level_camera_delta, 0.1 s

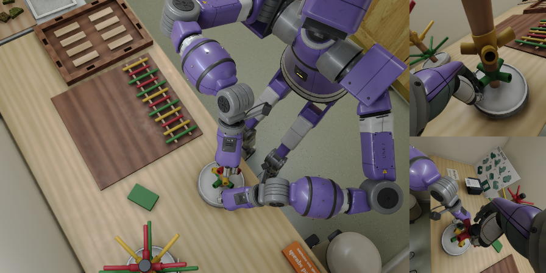R 135 999 370, 6 98 18, -11 19 -98, 37, tips 15 21 124, 24 72 125, 6 73 125, -10 40 66. L 159 1223 326, -2 97 26, 97 -4 22, 7, tips 15 -36 124, 24 -58 125, 6 -58 125, -10 -41 66. Base. Camera 1266, 6 92 40, 100 -6 0

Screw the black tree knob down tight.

R500502500501439500501t500499501i500499500m500500500r500500500 L504513501501500498507t500501500i500500500m501488506r500500500 B500500500
